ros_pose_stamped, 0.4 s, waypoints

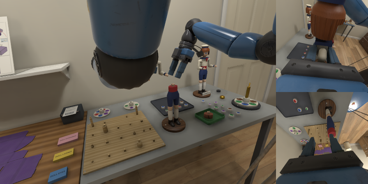R 490 -191 998, 13 42 -90, -97 22 -4, 49. L 516 -71 1044, -19 -94 -28, -98 20 0, 34. Base. Camera 56 286 1173, 80 -47 -37, -54 -83 -11
right_pose: {position: {x: 0.4900, y: -0.1908, z: 0.9976}, orientation: {x: -0.611, y: 0.758, z: 0.126, w: 0.190}}
right_gripper: {position: 0.0488}
left_pose: {position: {x: 0.5156, y: -0.0710, z: 1.0442}, orientation: {x: 0.505, y: -0.620, z: 0.382, w: 0.464}}
left_gripper: {position: 0.0341}
base: {forward: 0.0000, left: 0.0000, turn_left: 0.000}

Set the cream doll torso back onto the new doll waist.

right_pose: {position: {x: 0.5480, y: -0.2362, z: 0.9897}, orientation: {x: -0.591, y: 0.775, z: 0.136, w: 0.178}}
left_pose: {position: {x: 0.4671, y: -0.1392, z: 1.0189}, orientation: {x: 0.482, y: -0.635, z: 0.368, w: 0.478}}
left_gripper: {position: 0.0240}
base: {forward: 0.0000, left: 0.0001, turn_left: 0.000}
